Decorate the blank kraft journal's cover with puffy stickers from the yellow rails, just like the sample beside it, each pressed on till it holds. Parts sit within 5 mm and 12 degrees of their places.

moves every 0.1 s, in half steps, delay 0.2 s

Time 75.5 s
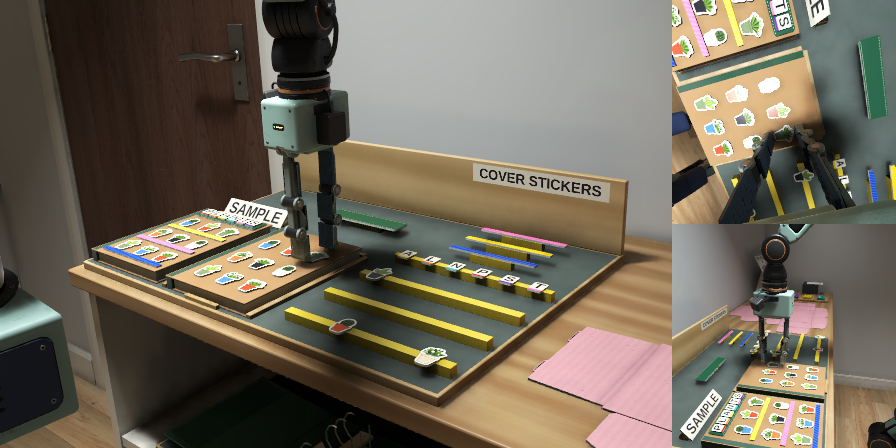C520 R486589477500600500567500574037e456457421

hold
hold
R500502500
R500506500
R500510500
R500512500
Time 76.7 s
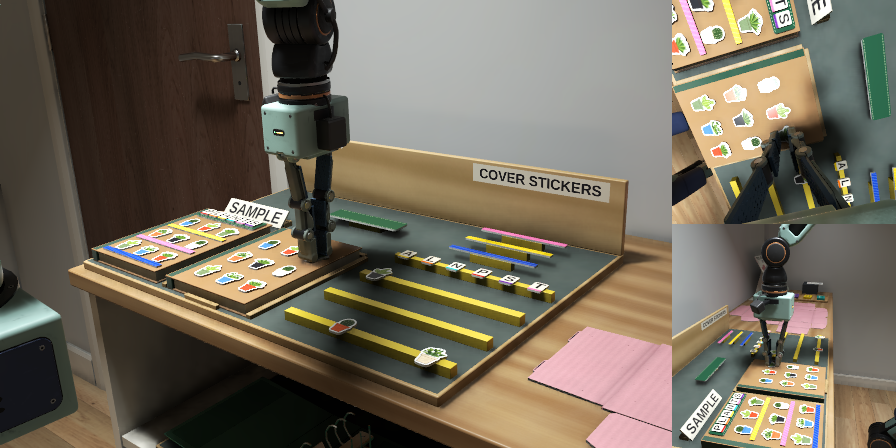C520 R486590477500600500567500574015e457458422

R500484500500500500516
R508484499500506500500
R520488499502516500529
R531490498504524501500
R539490498504530501522
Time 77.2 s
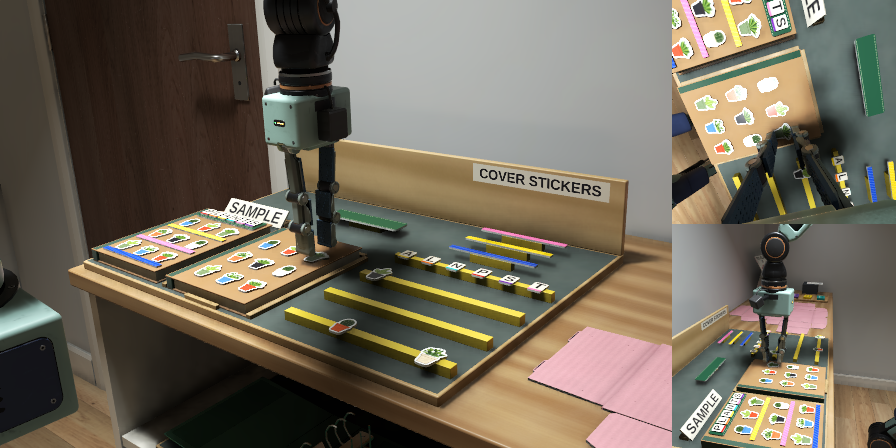C520 R487587477500600500569500572033e456457421

R543492498504534501500
R543494498506534499526
R543496498506534499500
R545496498506536501525
R545498498504536501500
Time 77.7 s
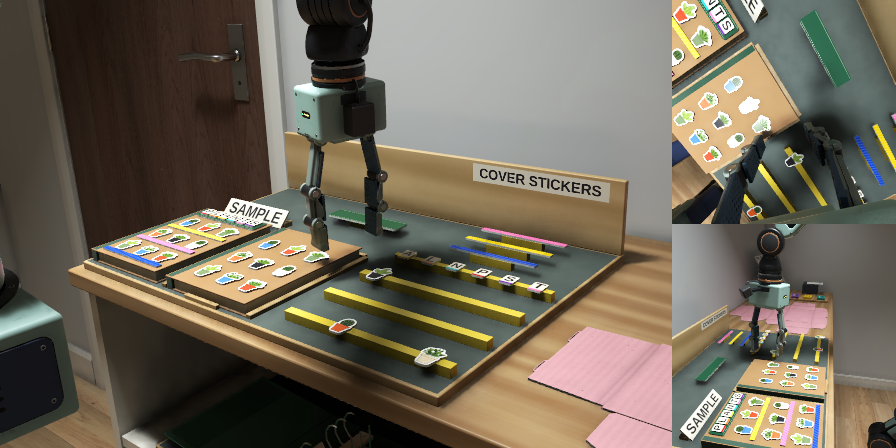C520 R498585477501600505587497549074e459457419

R545498497504534501526
R545498498506536499500
R545500497506536499525
R545502497506536499500
R545504498504534501523
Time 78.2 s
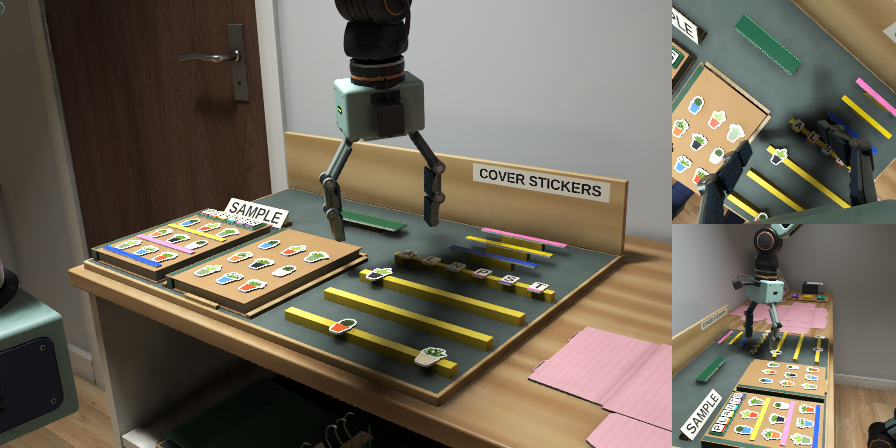C520 R510584476502600509598496517111e462459419

R545504498504534501500
R545504498506536499500
R545506497506536499500
R545508497506534499500
R545510498506534499500
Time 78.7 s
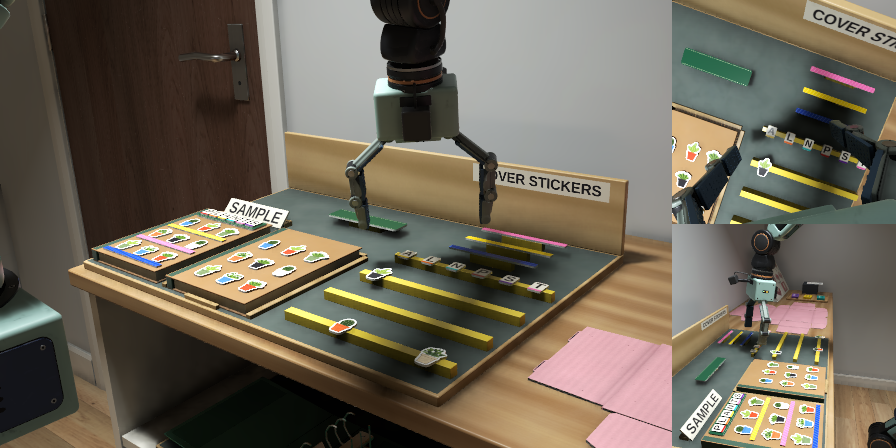C520 R522585475506599513599496483138e465463420

R545510498504536501500
R545510498504536501500
R545512498506534499500
R541512498506532499500
R537512497504530499500
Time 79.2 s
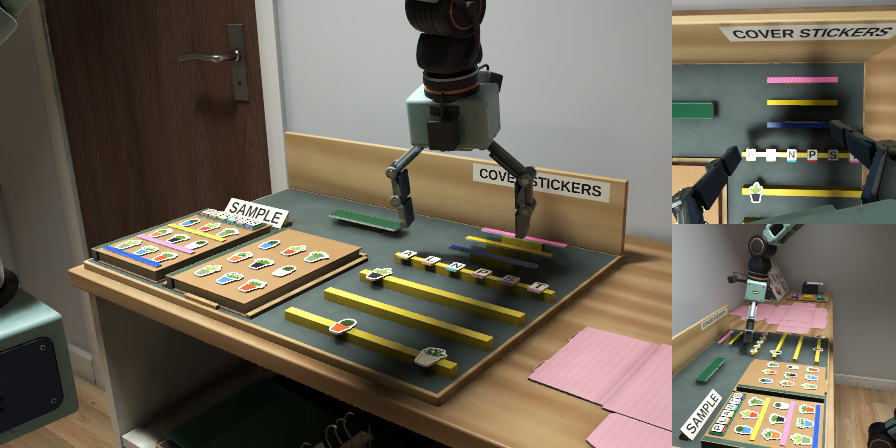C520 R534588475510598515588498452138e469468422

R531514498504524501500
R523512497502516500500
R512506498502510498500
R502502500
hold
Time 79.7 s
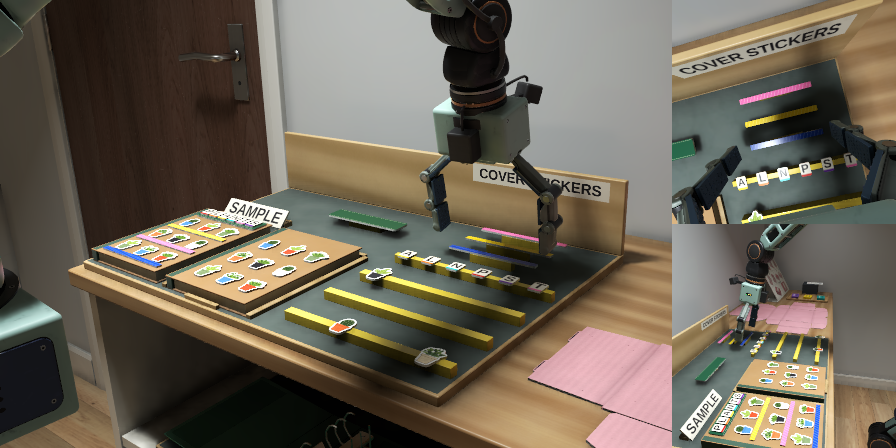C520 R543591474513598516575500434138e472473424

hold
R502510500
R502520498
R500522498
R500516500
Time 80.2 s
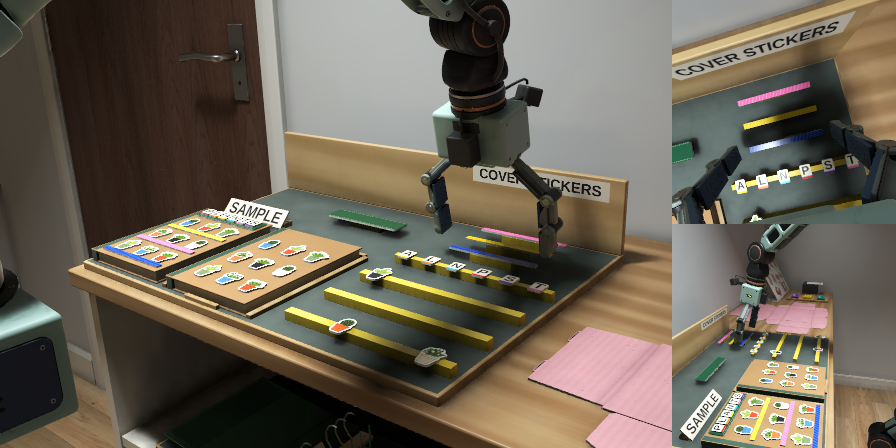C520 R543593474514598516574500433138e472473424

R500510500
hold
hold
R500500500500500500483
hold
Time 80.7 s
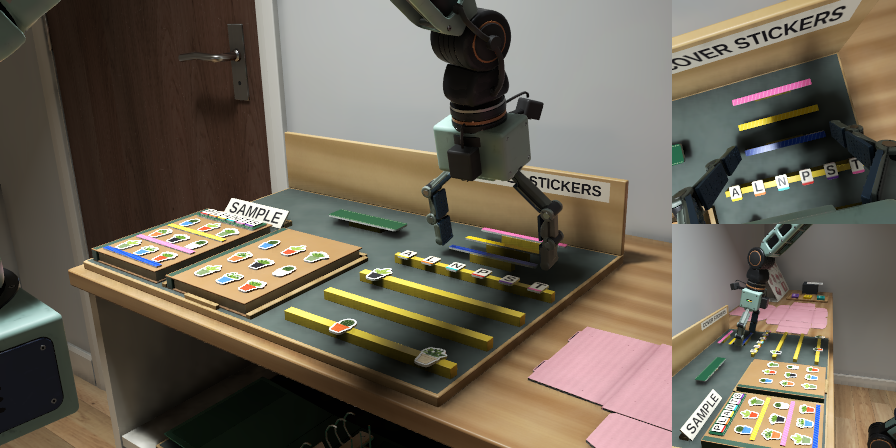C520 R543596474514598516574500433138e474475425

hold
hold
R500498500
R500488500
R496478499
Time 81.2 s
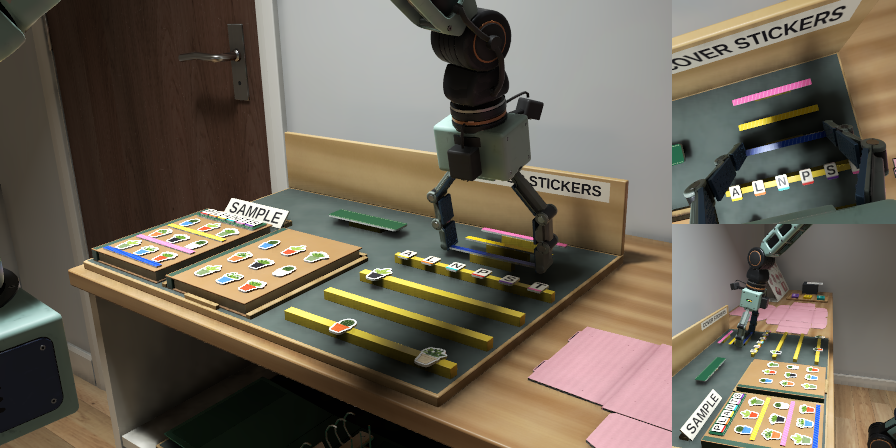C520 R543596474514598516574500433124e474475424

R478478497
R454486493
R429492490
R413492485
R403492484498500502500e444450498
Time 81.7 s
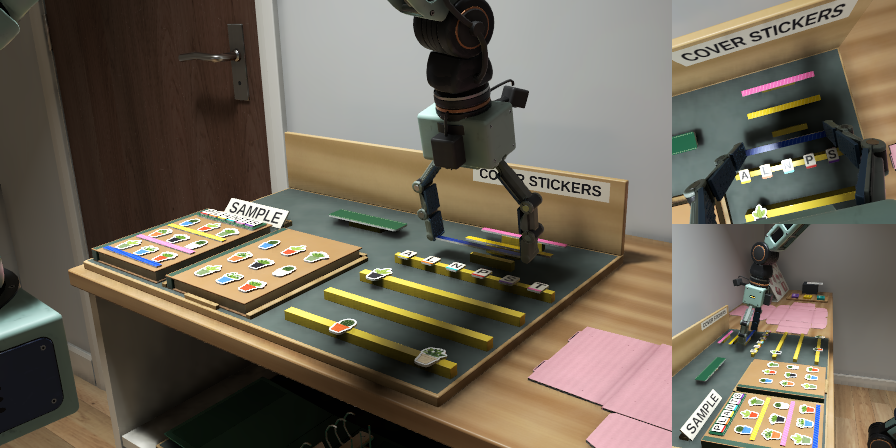C520 R539592473514598516574500433124e470470423

R397492483e440452497
R395494483e440454493
R395496483
R397498483
R395498483
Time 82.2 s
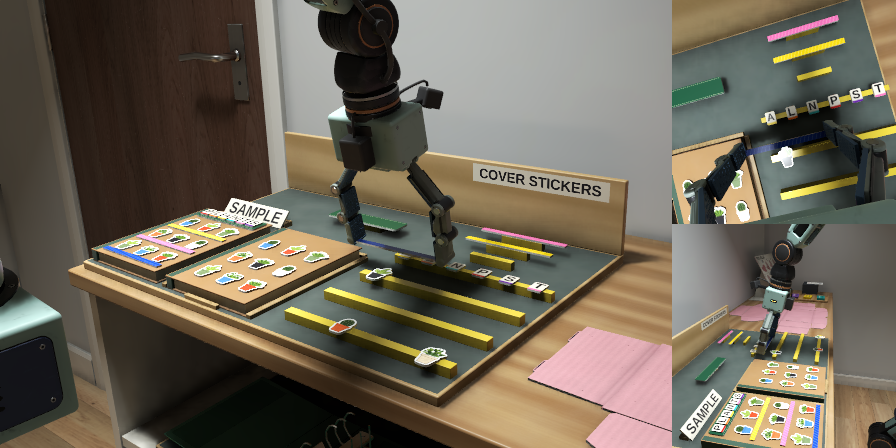C520 R510590469514598516574500433124e455457422

R395498483
R397500485
R397502485
R397502483
R403504484
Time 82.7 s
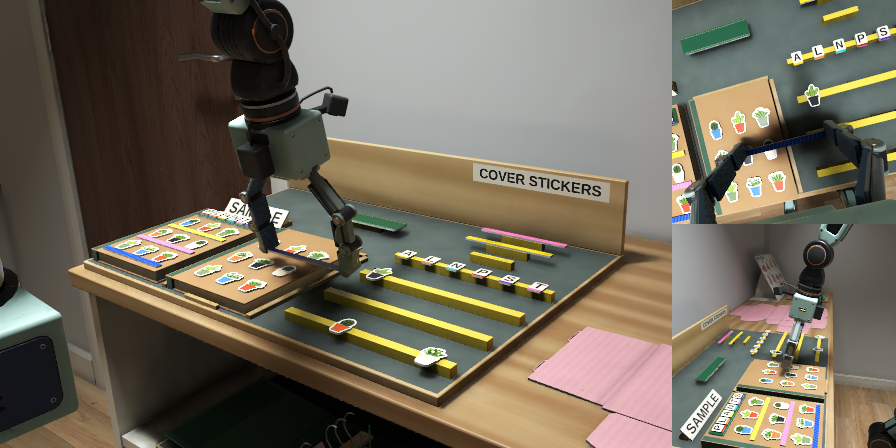C520 R482589464514598516574500433124e440448419

R411506485
R429506488
R447504492
R474502496
R492502499
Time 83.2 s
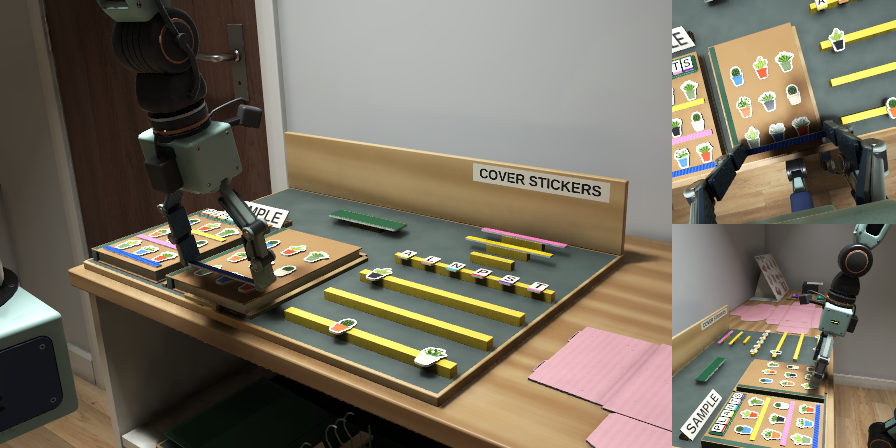C520 R458591460514598516574500433124e426444417

hold
hold
R500506502
R500512502
R500512502
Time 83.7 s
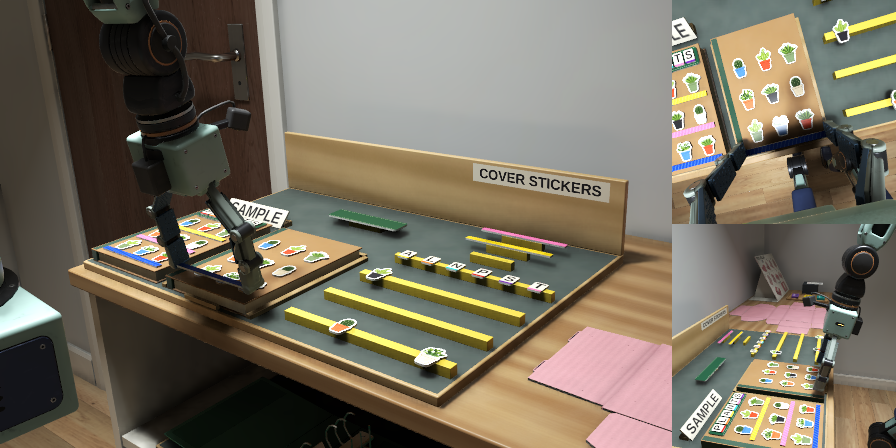C520 R456591460514598516574500433124e424444417

R500510500
R500506500
R500504500500500500509
hold
hold
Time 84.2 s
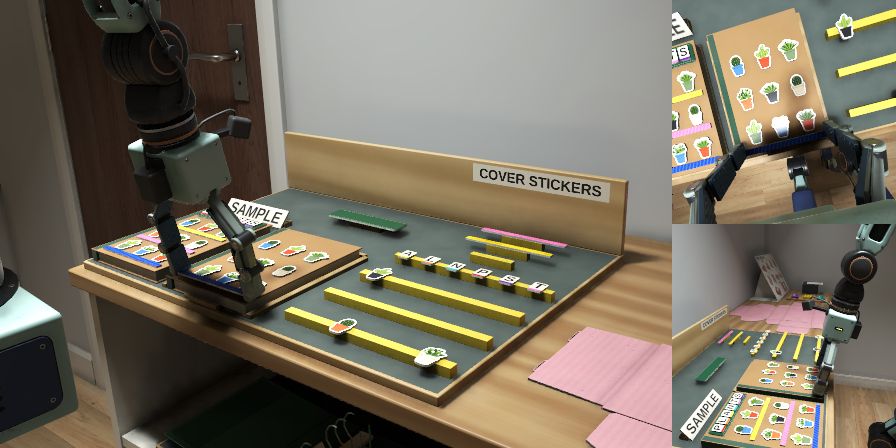C520 R456593460514598515574500433124e425445419

hold
R500496500
R500486500
R500474500
R502472502
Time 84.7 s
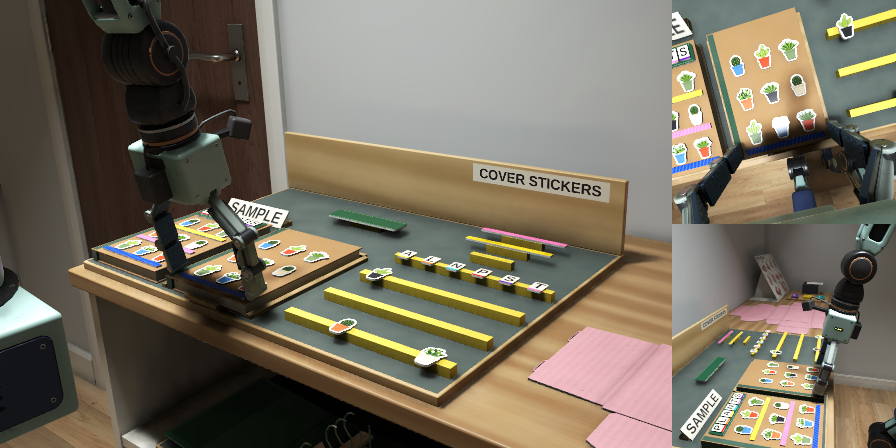C520 R456593460514598515574500433133e425445419

R504478503
R504488503
hold
hold
R500502500500500500460
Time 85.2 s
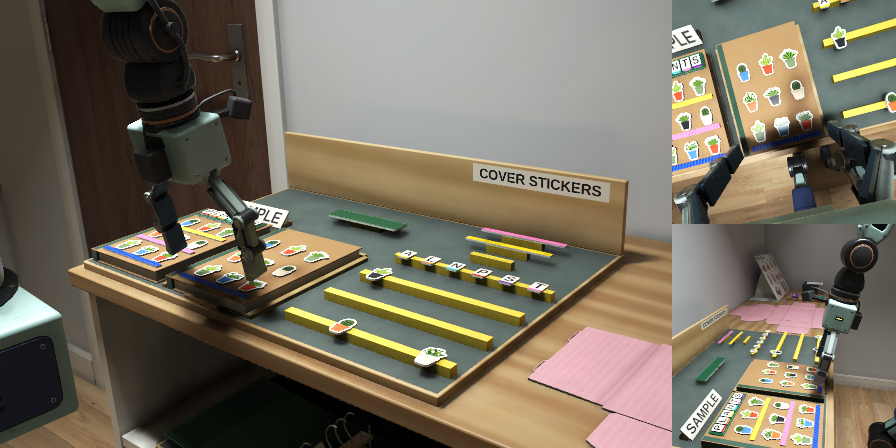C520 R457588461514598516574500433133e423442415

R500500500500500500460
R500500500500500500460
R500500500500500500460
R500500500500500500460
R500500500500500500460
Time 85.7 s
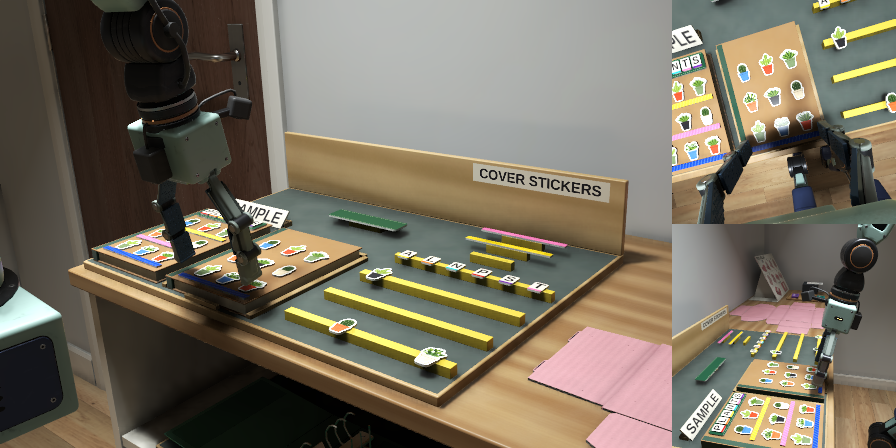C520 R457588461514598515574500433102e423442415

R500500500500500500460
R500500500500500500467
hold
hold
hold
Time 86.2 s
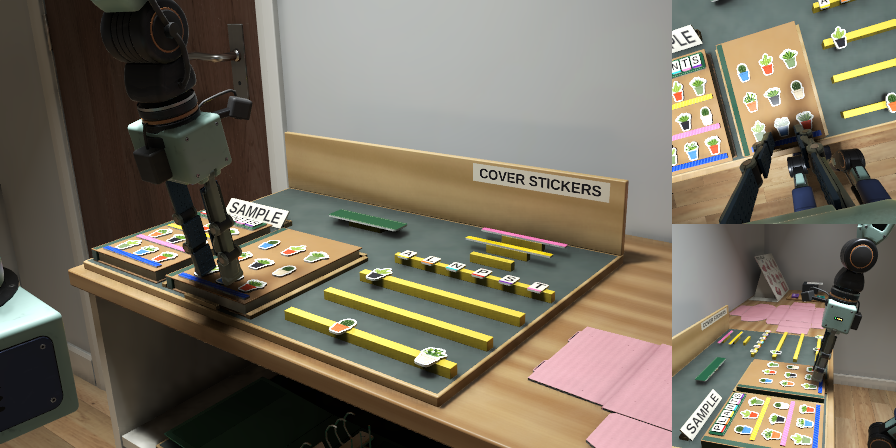C520 R457588461514598515574500433033e423442415

R500506500
R500510500
R500512500
R500512500
R500512500
hold
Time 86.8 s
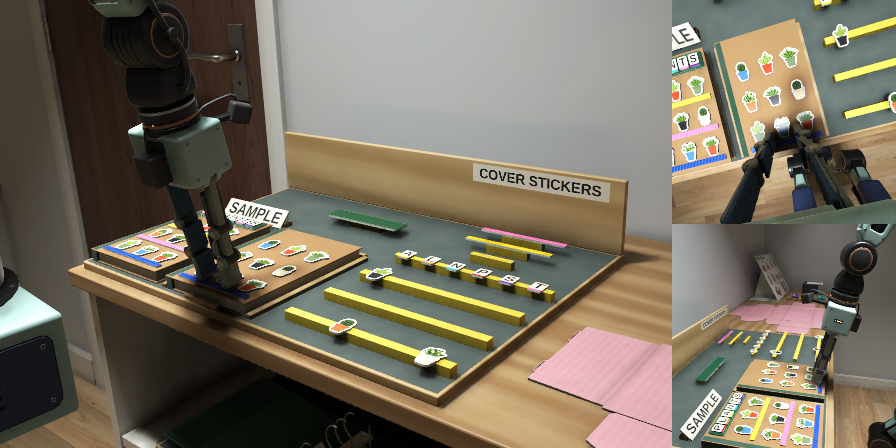C520 R457589461514598515574500433033e423443416

hold
R500504500
R500496500
R500490500
R504484501500500500516
R519484505
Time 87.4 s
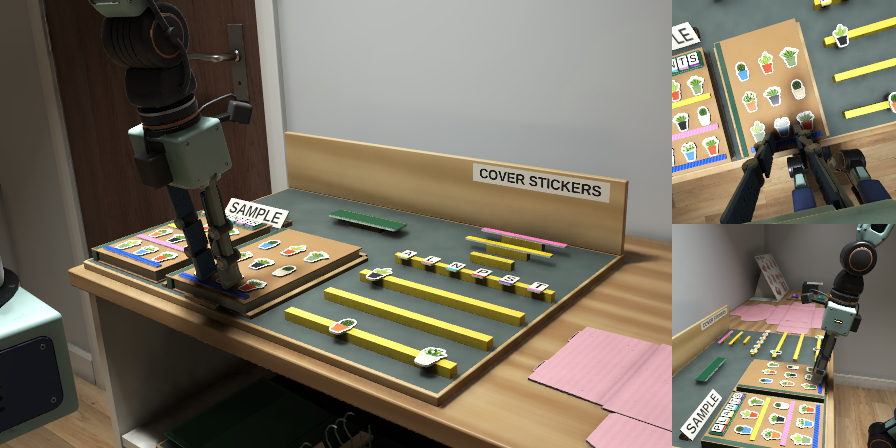C520 R457589461514598515574500433033e423443416

R541486512500500500532
R564490519
R577492523500500500530
R587492525
R593492526502500498520
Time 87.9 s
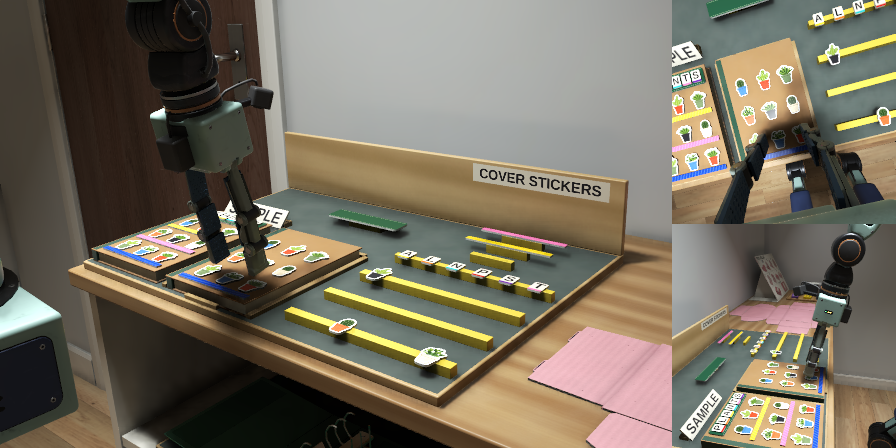C520 R465585463514598515574500433064e426443415

R595494526
R595496526500500500527
R595500528500500500500e545530525
R597502528500500498525
R595502526
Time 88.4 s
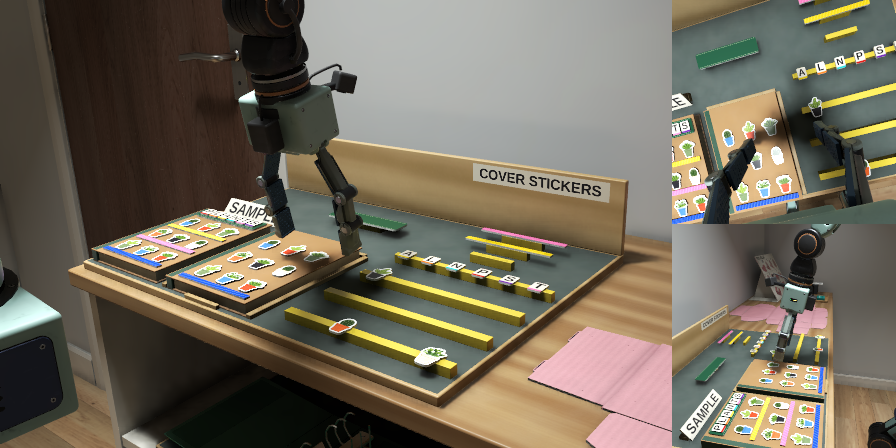C520 R490584470513598515575500433103e439448419

R593502526502500498519
R593506528
R593508528
R593510526
R595510526
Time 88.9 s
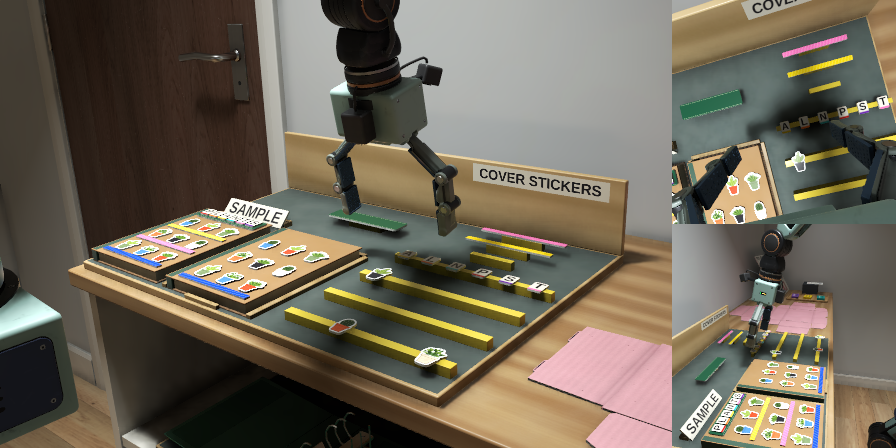C520 R516584477514598515575500433138e453459426

R595512526
R595514528
R589516527
R581516524
R566516518
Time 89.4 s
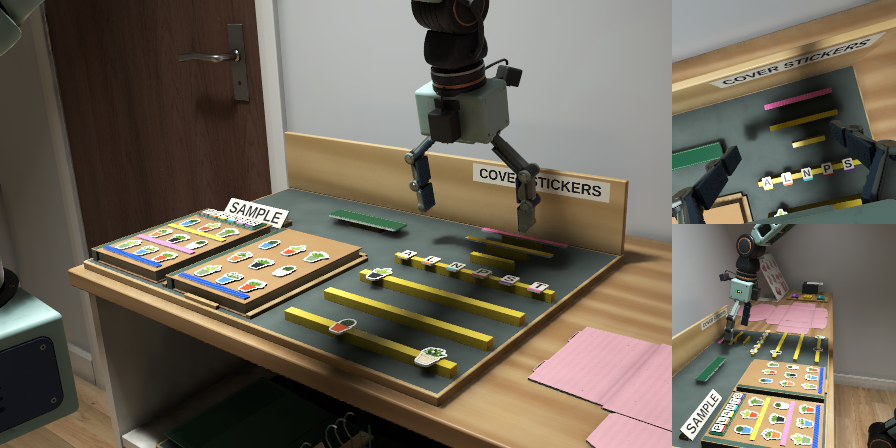C520 R541588484513598515575500433138e469476430

R549512513
R525506508
hold
hold
hold
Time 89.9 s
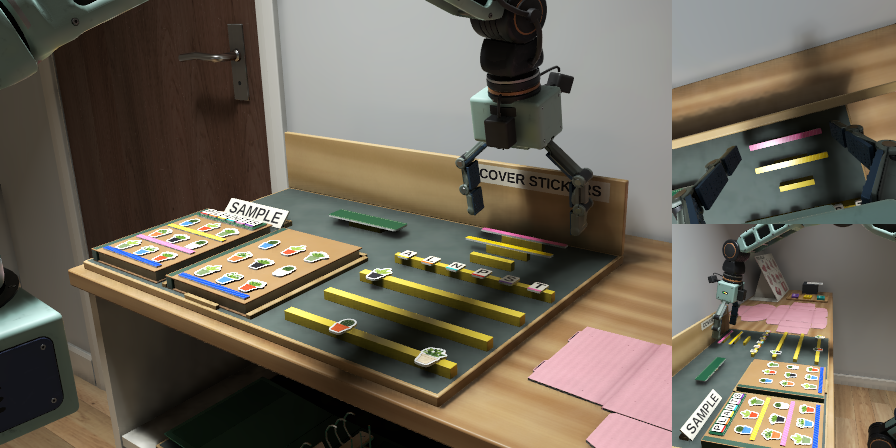C520 R556591489514598515575500433138e478492432

R502512502500500500500
R502520502
R502522500
R500516500
R500512500
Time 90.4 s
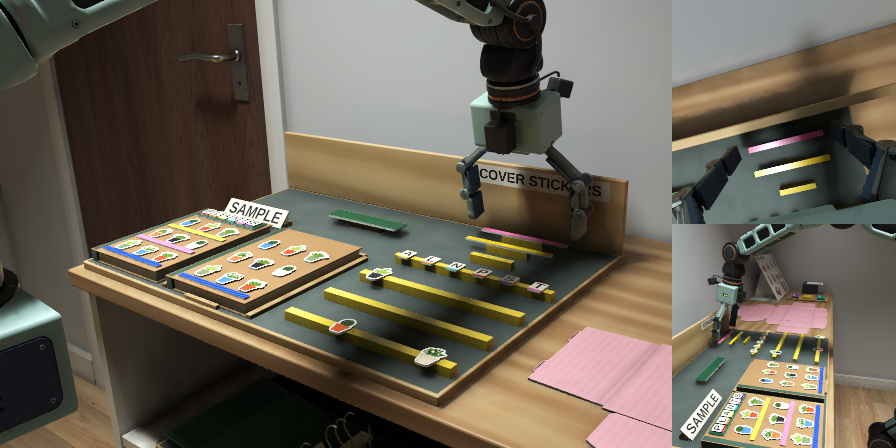C520 R557594489514598515575500433138e479493432

hold
hold
R500500500500500500483
hold
hold
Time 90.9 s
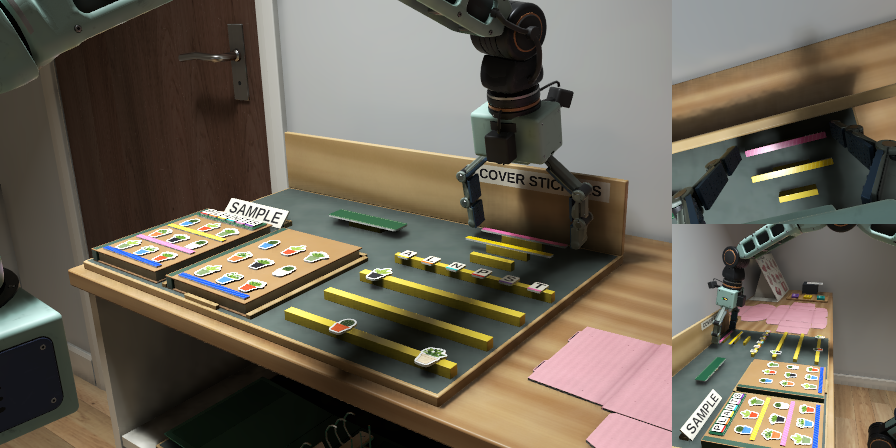C520 R557596489514598516575500433138e479495432

hold
R500498498
R500486500
R498476500
R480478497
